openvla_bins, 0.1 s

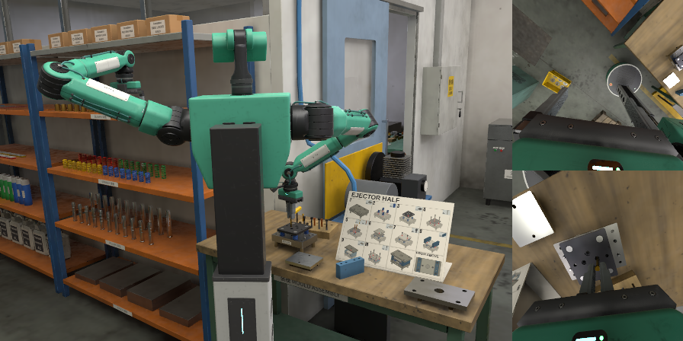R 157 204 1969, 4 97 22, -66 -13 74, 10. L -520 -238 1777, 4 98 21, 99 -2 -11, 110. Base. Camera 773, -4 -98 -22

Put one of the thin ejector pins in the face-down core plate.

128 130 128 128 128 128 0 128 128 128 128 128 128 255 128 128 128
